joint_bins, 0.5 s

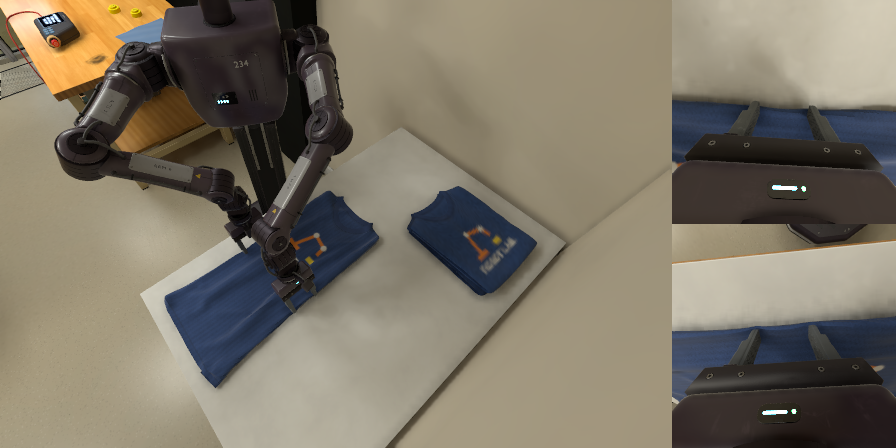R joints 88 22 -120 108 -54 -20 142, 404 -45 21, 17 9 -98, -49 87 0, 69. L joints 86 2 -124 55 -58 -5 -1, 628 86 20, 29 17 -94, 50 -87 0, 69. Torso joints 760. Base. Camera 958 120 942, -53 11 -84, 19 98 0

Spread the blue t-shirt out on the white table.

126 128 127 126 130 128 126 152 127 127 128 126 128 128 127 151 128 128 128 128
